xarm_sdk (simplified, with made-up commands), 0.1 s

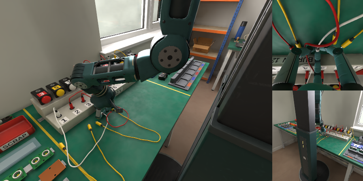R 328 63 19, 30 0 -95, 48 86 16, 13, tips 0 -14 153, 13 7 153, -13 8 152. Base. Camera -44 304 442, 48 -66 -58, -80 -59 2
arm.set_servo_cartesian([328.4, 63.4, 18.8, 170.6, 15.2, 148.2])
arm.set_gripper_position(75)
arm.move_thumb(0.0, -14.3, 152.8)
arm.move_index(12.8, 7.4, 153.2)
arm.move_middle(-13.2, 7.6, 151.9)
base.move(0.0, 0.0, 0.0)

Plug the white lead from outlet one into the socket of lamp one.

arm.set_servo_cartesian([330.2, 63.6, 19.3, 170.2, 15.7, 148.1])
arm.set_gripper_position(0)
arm.move_thumb(0.0, -10.3, 150.9)
arm.move_index(7.1, 4.6, 150.3)
arm.move_middle(-8.2, 4.6, 150.1)
base.move(-0.1, 0.0, 0.0)
